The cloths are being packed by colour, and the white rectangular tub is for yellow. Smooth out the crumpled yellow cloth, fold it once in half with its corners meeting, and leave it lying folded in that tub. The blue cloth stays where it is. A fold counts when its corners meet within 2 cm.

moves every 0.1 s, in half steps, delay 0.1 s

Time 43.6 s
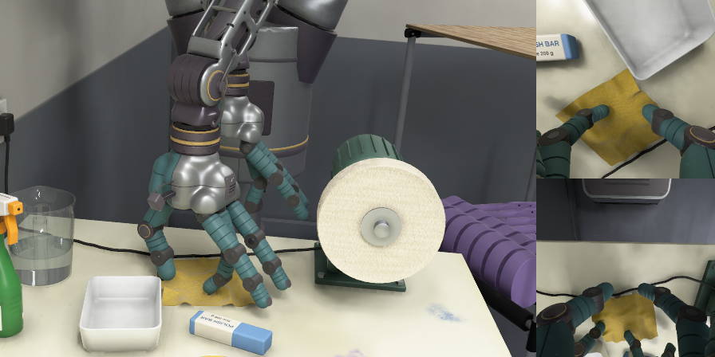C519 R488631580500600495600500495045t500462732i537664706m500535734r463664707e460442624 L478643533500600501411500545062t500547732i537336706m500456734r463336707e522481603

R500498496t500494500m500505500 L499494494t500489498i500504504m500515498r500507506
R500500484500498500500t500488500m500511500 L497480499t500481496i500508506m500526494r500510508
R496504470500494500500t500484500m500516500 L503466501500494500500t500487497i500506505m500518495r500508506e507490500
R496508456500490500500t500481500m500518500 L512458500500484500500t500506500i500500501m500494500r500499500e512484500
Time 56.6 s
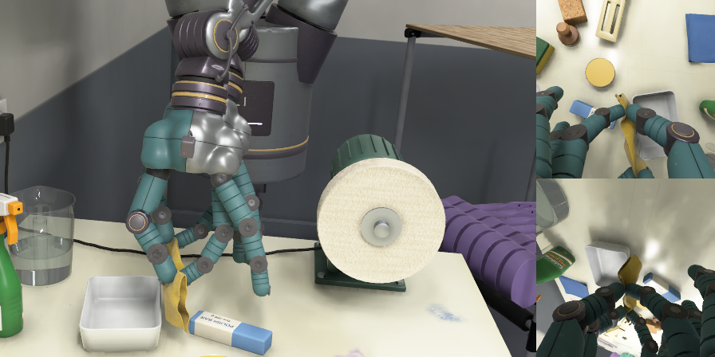C519 R472617519479587456595529513000t500484732i537624732m500510735r463624732e482450623 L477618488495593464400495502000t500516731i537376732m500488734r463375732e533480601

Le539540487
Le539544487
L498496504e538542490
Le538548490
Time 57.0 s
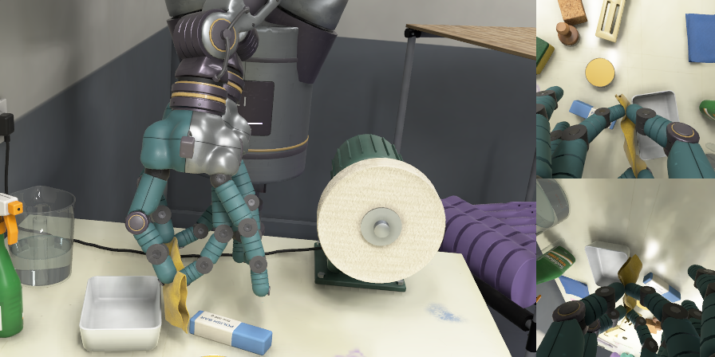C519 R472617518479587456595529513000t500484732i537624732m500510735r463624732e482450623 L478618488495593464400495501000t500516731i537376732m500488734r463375732e539483600

Le536550491
R497498502 L498498501e527546494
R492500502 L492500502e506536494
R483506503 L481506504
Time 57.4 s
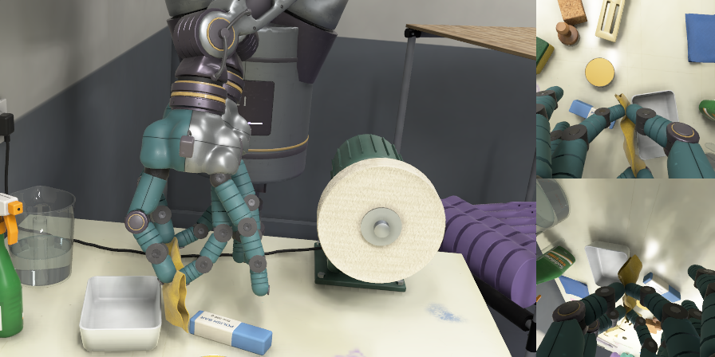C519 R472617518479587456595529513000t500484732i537624732m500510735r463624732e481450623 L478618488495593464400495501000t500516731i537376732m500488734r463375732e546490599

R471512503 L471512503
R462516501 L463516500
R456518500 L457520502
R458520499 L456520500
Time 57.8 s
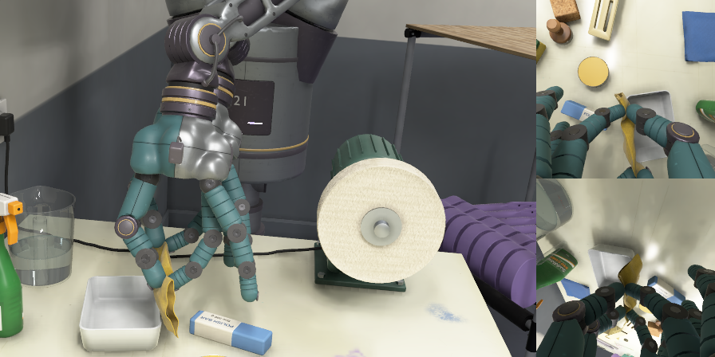C519 R467620518479587456595529513000t500484732i537624732m500510735r463624732e481452622 L473621488494593465400494501000t500516731i537376732m500488734r463375732e542494598

R461520500 L459520501
R462520499 L462518499
R462518499 L464518498
R464520498 L464518498
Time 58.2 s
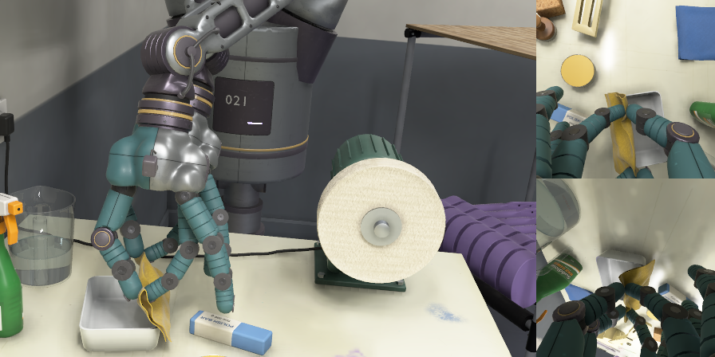C519 R459625518479588456595529514000t500484732i537624732m500510735r463624732e479455620 L464626487494594465400495501000t500516731i537376732m500488734r463375732e533500598

R461518497 L462518499
R464518498 L465516499
R467514498 L465514499
R472510500 L472510500
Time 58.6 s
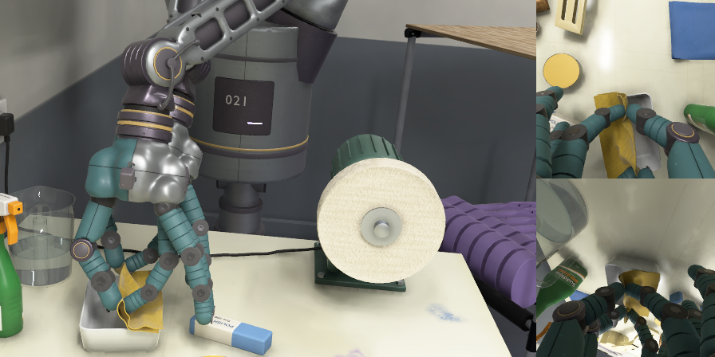C519 R452629516480588456595529514000t500484732i537624732m500510735r463624732e477459617 L457630486494594465400495501000t500516731i537376732m500488734r463375732e525507600

R479506500 L479506500
R489502502 L488502500
R495500503 L497498502
hold
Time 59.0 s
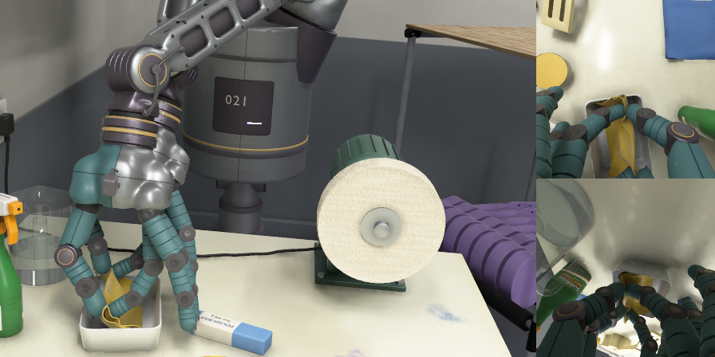C519 R447632516480588456595529514000t500484732i537624732m500510735r463624732e477461616 L452632485495593465400495501000t500516731i537376732m500488734r463375732e519512601

hold
L502496503
hold
hold
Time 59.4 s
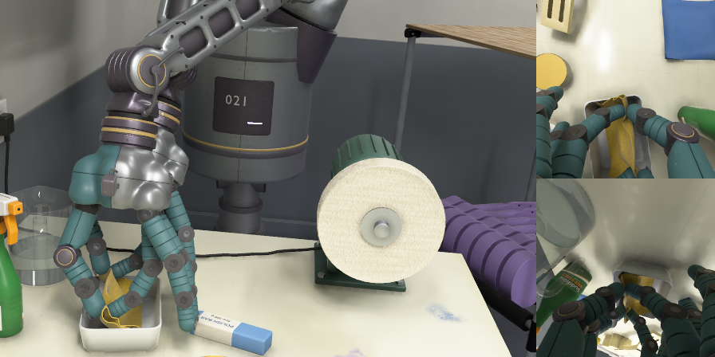C519 R447632516479587456595529513000t500484732i537624732m500510735r463624732e477462616 L452632485494593464400494501000t500516731i537376732m500488734r463375732e519511601

hold
R502496503 L501494506
hold
hold
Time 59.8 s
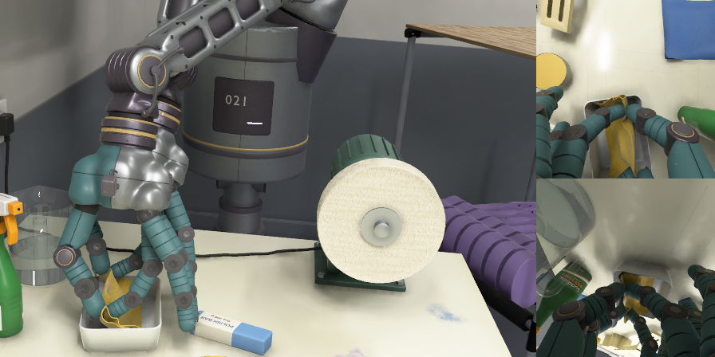C519 R447632516479587456595529513000t500484732i537624732m500510735r463624732e477462616 L452632485494593464400494501000t500516731i537376732m500488734r463375732e519511601

L502496503
hold
hold
Le497526502
R502496503
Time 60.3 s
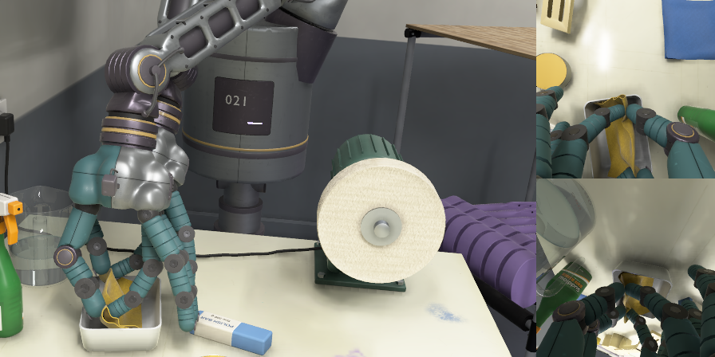C519 R447632516479587456595529513000t500484732i537624732m500510735r463624732e477462616 L452632485494593464400494501000t500516731i537376732m500488734r463375732e519511601

Le504532502
hold
R495500503 L498498504e493536504
R490504503t500523489 L492500502m500532483e485536506
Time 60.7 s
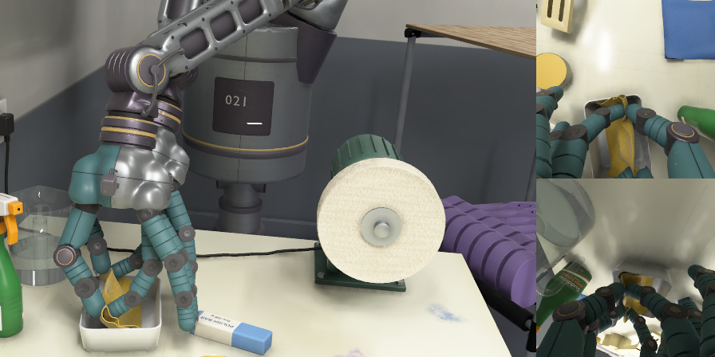C519 R447632516479587456595529513000t500484732i537624732m500510735r463624732e477462617 L452632486495593465400495501000t500516731i537376732m500488734r463375732e521514601

R489504502t500516492i500509496m500475487r500509496 L492502502t500486493i500491496m500524488r500492496
R494500501t500502497i500526486m500495495r500521489 Lt500499498i500478488m500504496r500474486
Rt500491499i500525486m500512499r500529483 L499494503t500510500i500472484m500489500r500475485
Rt500488500i500526483m500515500r500523486 Lt500512501i500475484m500486501r500473482
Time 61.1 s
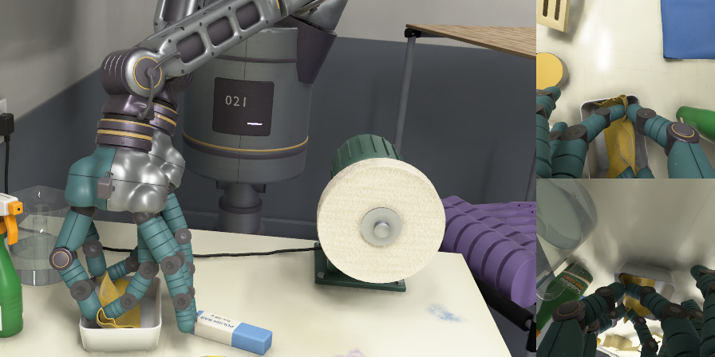C519 R445633516479587456595529514000t500483732i537633728m500511735r463632728e476463616 L451633485494593465400495501000t500516731i537367729m500488734r463367728e520517601

R504488502t500487501i500519485m500517501r500519486 L502486503t500514502i500481486m500484502r500481485
R504480502t500493501i500514489m500508501r500513489 L504478502t500507501m500493501r500487490
R506462503t500498500m500502500 L506460503t500502500i500493494r500493494
R509448508503502498500t500497500m500502500r500505496 L511444507503500501500t500502500i500495496m500499500
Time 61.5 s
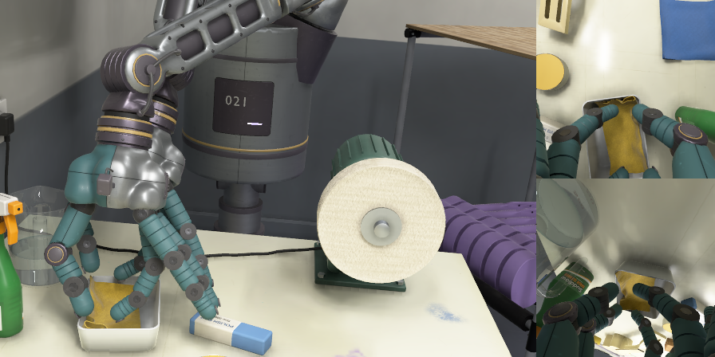C519 R445631515479587456595529513026t500472732i537661709m500526734r463659711e476461616 L451632485494593464400495501026t500528732i537340711m500474735r463338709e521515601

R522432518509506492500t500492500m500508500e376444505 L523426519507500500500t500507500m500493500r500499499
R529424530515508487500t500487500m500513500 L533416529513498499500t500513500m500487500
R535428533519508485500t500483500m500517500 L538420534516496500500t500517500m500483500
R529438530517506486500t500481500m500518500 L533434529516496500500t500519500m500482500e521482500
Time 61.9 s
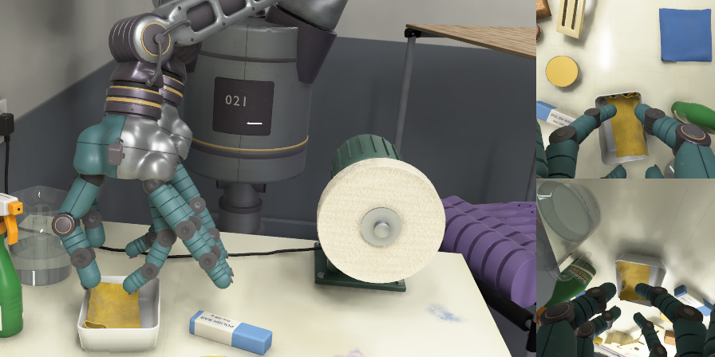C519 R450618519482591462596524511043t500463732i537664707m500535734r463664706e454447620 L456617489495595468400495500042t500536732i537337708m500466735r463336706e531501599

R520464519512504489500t500480500m500519500 L520460519t500520500m500482500
Rt500480500m500519500 L508484509t500520500m500482500
Rt500485500m500514500 Lt500516500m500485500
hold
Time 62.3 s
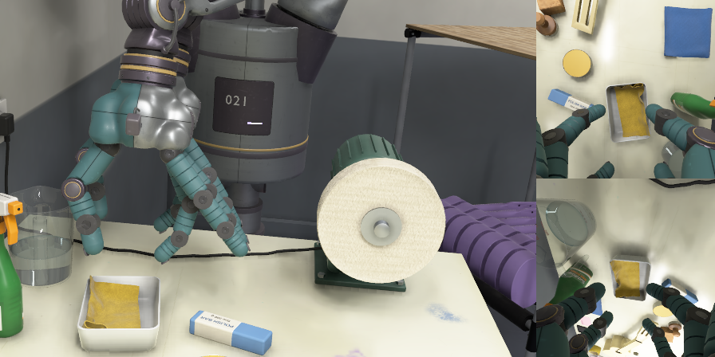C519 R454611522486594468598518510082t500444732i537664707m500554735r463664706e446445622 L459610492495596473400494498080t500555732i537337708m500447735r463336706e534499599

R502496503
hold
L502494503
R502496503 L502494503
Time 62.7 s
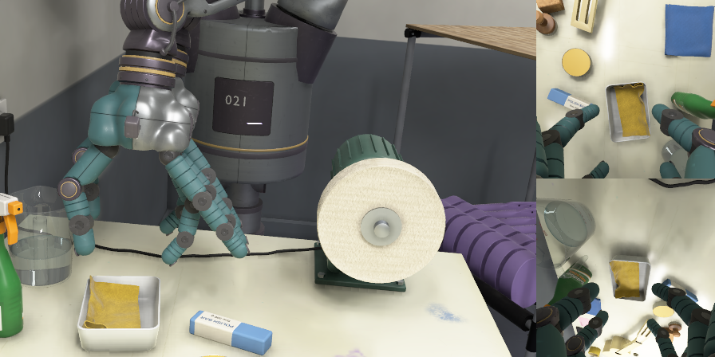C519 R453612522486594469598518510098t500435732i537664707m500562735r463664706e444445622 L459611492495596474400495498099t500565732i537337708m500438735r463336706e533500599

R502496503
hold
hold
hold
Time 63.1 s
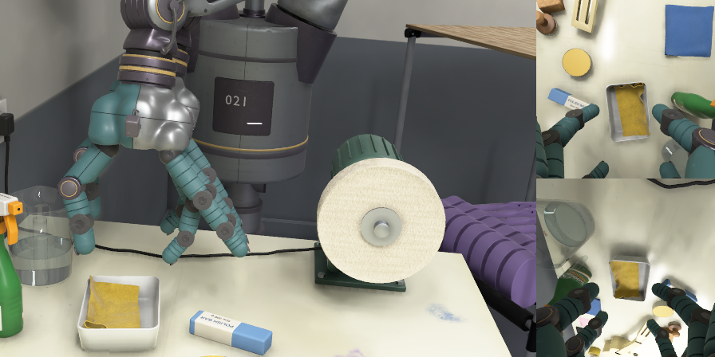C519 R454612523487594469598517510099t500435732i537664707m500562735r463664706e444445622 L459611492495596474400495498099t500565732i537337708m500438735r463336706e533499599

hold
hold
hold
hold
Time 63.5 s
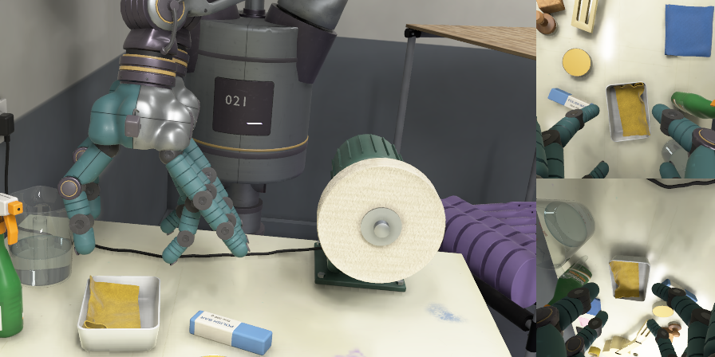C519 R454612523487594469598517510099t500435732i537664707m500562735r463664706e444445622 L459611492495596474400495498099t500565732i537337708m500438735r463336706e533499599

done
